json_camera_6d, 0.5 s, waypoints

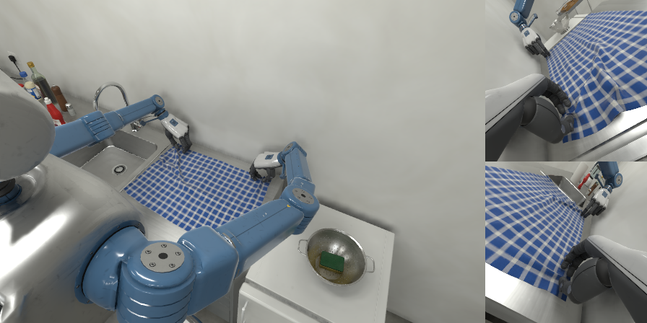R 102 92 1401, -3 64 76, -89 -36 27, 17, tips 23 57 171, 33 102 177, 9 90 174, -14 57 89, -30 56 81. L -360 -79 1546, 1 68 74, -89 -33 31, 22, tips 24 -55 170, 33 -104 177, 9 -94 174, -14 -57 89, -30 -56 80. Camera 1149, 3 -69 -72
{"right": {"position": [0.102, 0.092, 1.401], "rotation": [-0.447, 0.676, -0.586, -0.894, -0.356, 0.271], "gripper": 0.017, "thumb": [0.023, 0.057, 0.171], "index": [0.033, 0.102, 0.177], "middle": [0.009, 0.090, 0.174], "ring": [-0.014, 0.057, 0.089], "little": [-0.030, 0.056, 0.081]}, "left": {"position": [-0.360, -0.079, 1.546], "rotation": [-0.447, 0.660, -0.604, -0.895, -0.325, 0.306], "gripper": 0.022, "thumb": [0.024, -0.055, 0.170], "index": [0.033, -0.104, 0.177], "middle": [0.009, -0.094, 0.174], "ring": [-0.014, -0.057, 0.089], "little": [-0.030, -0.056, 0.080]}}

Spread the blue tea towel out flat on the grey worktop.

{"right": {"position": [0.109, 0.096, 1.401], "rotation": [-0.447, 0.683, -0.577, -0.894, -0.352, 0.275], "gripper": 0.049, "thumb": [0.021, 0.029, 0.177], "index": [0.034, 0.100, 0.178], "middle": [0.009, 0.101, 0.178], "ring": [-0.015, 0.057, 0.094], "little": [-0.030, 0.056, 0.085]}, "left": {"position": [-0.370, -0.080, 1.553], "rotation": [-0.447, 0.661, -0.603, -0.895, -0.335, 0.296], "gripper": 0.034, "thumb": [0.022, -0.041, 0.176], "index": [0.033, -0.099, 0.178], "middle": [0.009, -0.095, 0.177], "ring": [-0.014, -0.059, 0.081], "little": [-0.030, -0.058, 0.074]}}
